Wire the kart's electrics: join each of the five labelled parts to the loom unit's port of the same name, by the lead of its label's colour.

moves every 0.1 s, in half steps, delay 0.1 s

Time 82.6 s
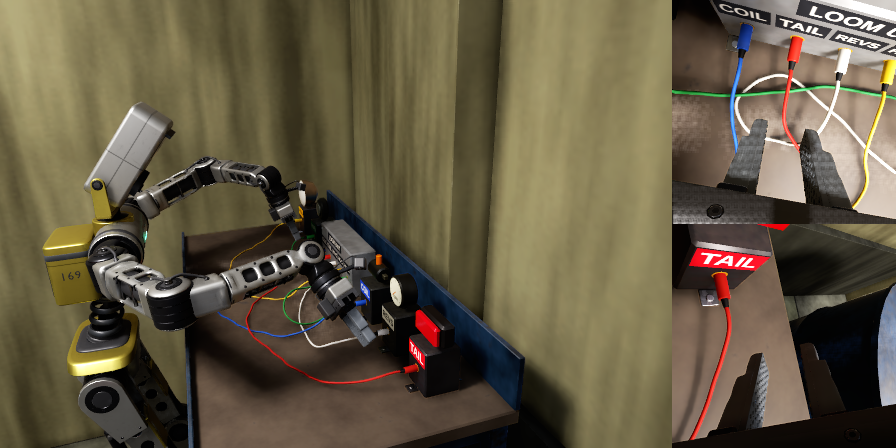C520 R515644468556567452522432430028e423612457 L465644626533594510530500404028e389595663

hold
L500500500
hold
hold
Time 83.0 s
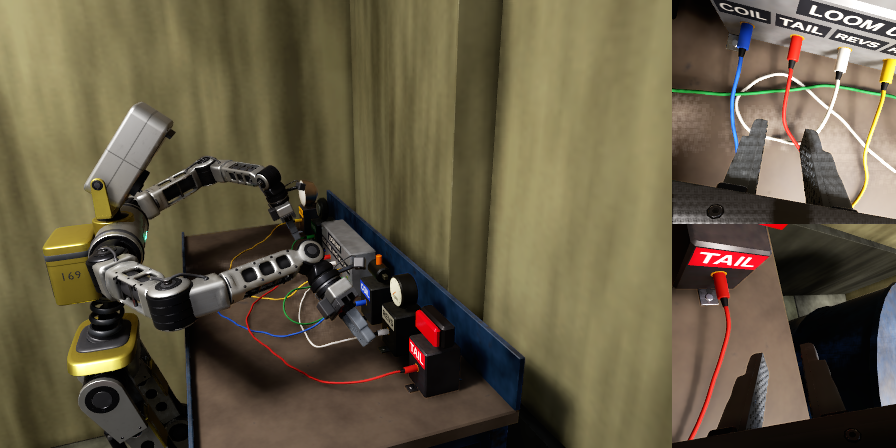C520 R515644468556567452522432430028e423612457 L465644626533594510530500404028e389594663

hold
hold
hold
hold
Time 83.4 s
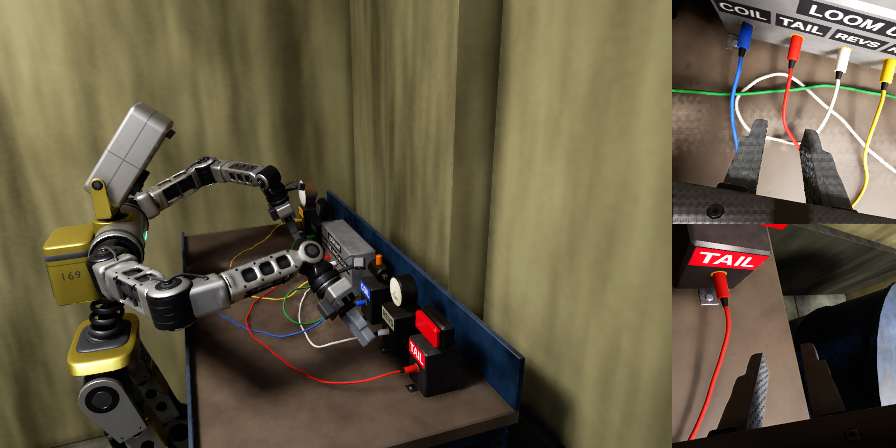C520 R515644468556567452522432430028e423612457 L465644626533594510530500404028e389594663

done
